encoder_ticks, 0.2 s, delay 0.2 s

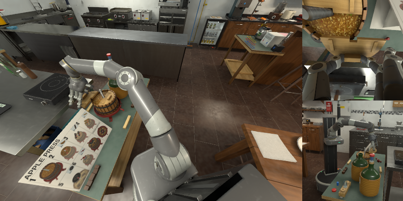R joints -2 57 55 57 -66 82 -120, 738 361 265, 16 20 -97, -78 62 0, 43, tips 0 -35 175, 30 102 174, 0 31 177, -30 103 173. Torso joints 688. Base. Camera 11 122 834, 59 -28 -75, -43 -90 0
2027,2700,2679,2691,1295,2981,686,43,0,-35,175,30,102,174,0,31,177,-30,103,173,688,0,0,2048

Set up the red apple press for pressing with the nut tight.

2086,2707,2670,2687,1314,2977,618,28,0,-12,168,30,109,169,0,-1,165,-30,109,169,688,0,0,2048
